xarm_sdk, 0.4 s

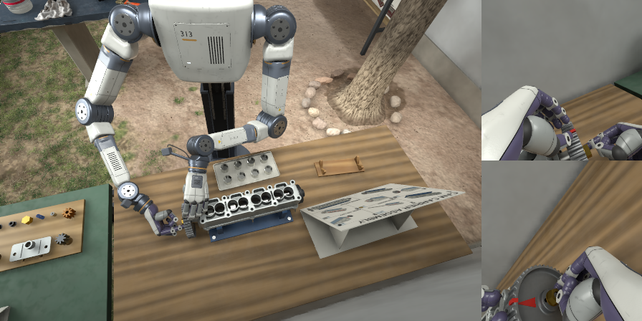R 574 -89 85, -2 99 -12, 87 -5 -49, 0, tips 21 44 80, 17 50 125, 6 44 75, -10 40 66, -23 38 59. L 554 -63 174, 45 -28 -85, -89 -21 -40, 11, tips 15 -34 125, 21 -61 126, 4 -61 125, -12 -62 122, -28 -64 109. Base. Camera 795 109 950, -49 1 -87, 0 100 1
right.set_servo_cartesian([574.4, -88.8, 85.1, -104.4, -59.9, 13.4])
right.set_gripper_position(0)
right.move_thumb(21.1, 44.1, 80.2)
right.move_index(16.8, 50.0, 125.2)
right.move_middle(6.0, 43.8, 74.6)
right.move_ring(-10.0, 39.8, 66.3)
right.move_little(-22.5, 38.4, 59.3)
left.set_servo_cartesian([553.6, -63.2, 173.9, -154.7, -20.2, -86.1])
left.set_gripper_position(102)
left.move_thumb(15.2, -34.3, 124.5)
left.move_index(20.9, -60.7, 125.6)
left.move_middle(4.1, -60.9, 125.5)
left.move_ring(-12.4, -61.5, 121.8)
left.move_little(-27.9, -63.7, 109.2)
base.move(0.0, 0.0, 0.0)

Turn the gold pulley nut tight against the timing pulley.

right.set_servo_cartesian([557.4, -93.6, 78.7, -104.4, -59.8, 13.4])
right.move_thumb(21.4, 44.4, 80.3)
right.move_index(17.7, 47.1, 124.2)
right.move_middle(5.9, 43.5, 74.6)
right.move_ring(-10.1, 39.7, 66.2)
right.move_little(-22.5, 38.4, 59.2)
left.set_servo_cartesian([555.7, -61.6, 165.1, -155.0, -19.7, -85.9])
left.set_gripper_position(187)
left.move_thumb(10.0, -24.5, 126.0)
left.move_index(20.9, -61.1, 125.6)
left.move_ring(-12.4, -61.5, 121.1)
left.move_little(-27.8, -63.6, 109.2)
